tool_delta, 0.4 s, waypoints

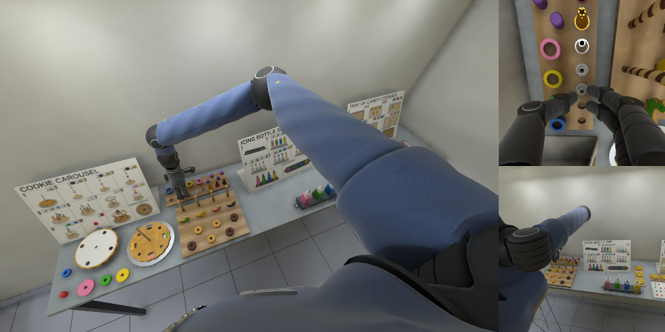R -322 833 519, 0 100 0, 32 0 -95, 13, tips 0 -19 177, 15 17 178, -15 17 178. Base. Head -15 50. Camera 886, 0 77 64, 100 -1 0

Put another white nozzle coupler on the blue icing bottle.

R500501514500500500490t500505500i500495500m500495501 E501500
